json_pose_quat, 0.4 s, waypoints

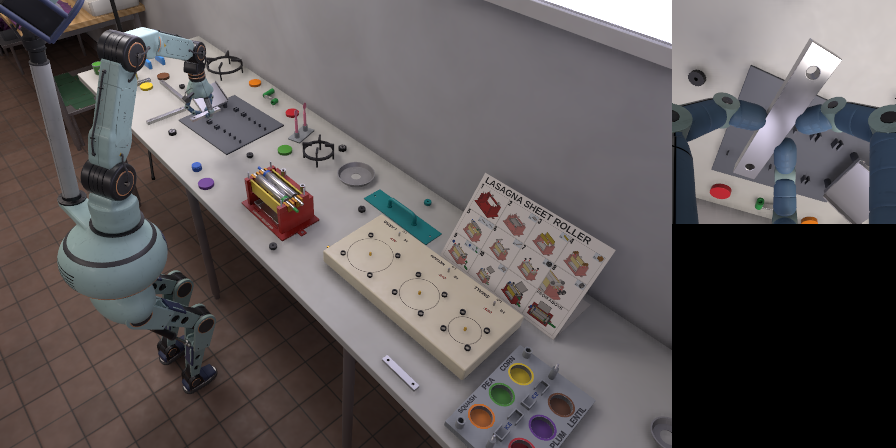R 436 179 181, 0 -1 -100, 9 100 0, 22, tips 0 -23 132, 15 9 132, -15 10 132. Base. Camera -443 -1373 1250, 52 51 -69, 70 -71 0
{"arm": {"position": [0.436, 0.179, 0.181], "rotation": [0.002, 0.045, 0.999, -0.003], "gripper": 0.022, "thumb": [0.000, -0.023, 0.132], "index": [0.015, 0.009, 0.132], "middle": [-0.015, 0.010, 0.132]}, "base": [0.000, 0.000, 0.000]}

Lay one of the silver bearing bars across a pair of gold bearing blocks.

{"arm": {"gripper": 0.008, "thumb": [0.000, -0.018, 0.130], "index": [0.014, 0.005, 0.130], "middle": [-0.015, 0.006, 0.130]}, "base": [-0.005, -0.068, 0.000]}
